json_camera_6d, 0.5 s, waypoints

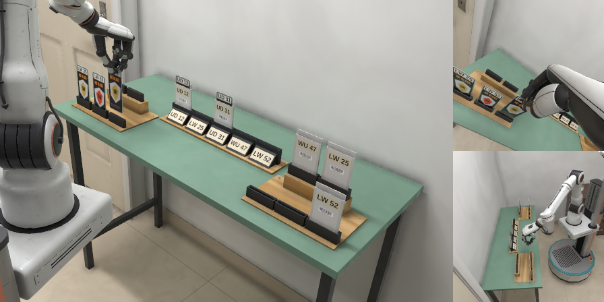R -360 -266 1546, 0 84 55, 67 -41 62, 0, tips 22 58 176, 36 73 178, 11 74 177, -14 57 87, -29 54 77. Base. Camera 770, 5 -86 -50
{"arm": {"position": [-0.360, -0.266, 1.546], "rotation": [-0.746, -0.366, 0.556, 0.666, -0.410, 0.624], "gripper": 0.000, "thumb": [0.022, 0.058, 0.176], "index": [0.036, 0.073, 0.178], "middle": [0.011, 0.074, 0.177], "ring": [-0.014, 0.057, 0.087], "little": [-0.029, 0.054, 0.077]}, "base": [0.000, 0.000, 0.000]}

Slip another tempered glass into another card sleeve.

{"arm": {"position": [-0.209, -0.267, 1.437], "rotation": [-0.743, -0.366, 0.561, 0.669, -0.414, 0.617], "gripper": 0.000, "thumb": [0.026, 0.096, 0.158], "index": [0.029, 0.054, 0.169], "middle": [0.007, 0.055, 0.166], "ring": [-0.014, 0.057, 0.087], "little": [-0.028, 0.054, 0.077]}, "base": [0.000, 0.000, 0.000]}
